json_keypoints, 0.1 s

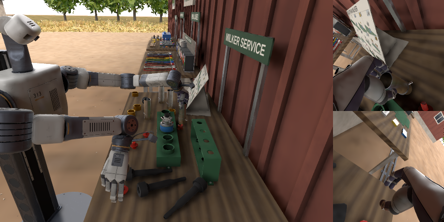R 540 -217 100, -11 -2 -99, 19 -98 0, 36, tips 15 21 125, 24 72 126, 6 72 125, -10 40 66, -22 39 59. L 643 482 124, 0 0 -100, -30 -96 0, 36, tips 15 -22 124, 21 -73 125, 4 -74 125, -12 -68 122, -28 -69 109. Base. Camera 797 -680 641, -20 88 -43, 97 22 1
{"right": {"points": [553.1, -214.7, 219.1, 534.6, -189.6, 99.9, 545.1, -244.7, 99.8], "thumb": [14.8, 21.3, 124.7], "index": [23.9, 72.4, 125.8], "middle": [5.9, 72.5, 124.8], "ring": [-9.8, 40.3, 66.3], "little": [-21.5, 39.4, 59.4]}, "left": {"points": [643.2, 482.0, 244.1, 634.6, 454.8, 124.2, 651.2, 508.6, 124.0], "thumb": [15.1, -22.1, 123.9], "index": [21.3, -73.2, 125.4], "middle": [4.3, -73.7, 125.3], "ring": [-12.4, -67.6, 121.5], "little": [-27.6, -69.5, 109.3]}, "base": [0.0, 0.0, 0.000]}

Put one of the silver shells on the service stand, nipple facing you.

{"right": {"points": [553.2, -215.0, 219.0, 534.7, -189.9, 99.7, 545.3, -245.1, 99.7], "thumb": [14.9, 20.7, 123.9], "index": [23.9, 72.3, 125.8], "middle": [5.9, 72.4, 124.8], "ring": [-9.8, 40.4, 66.4], "little": [-21.3, 39.4, 59.5]}, "left": {"points": [643.2, 482.0, 254.6, 636.7, 461.8, 134.7, 649.0, 501.6, 134.5], "thumb": [17.3, -47.7, 116.6], "index": [20.4, -56.6, 121.5], "middle": [4.7, -63.3, 122.2], "ring": [-12.4, -67.5, 121.5], "little": [-27.5, -69.3, 109.2]}}
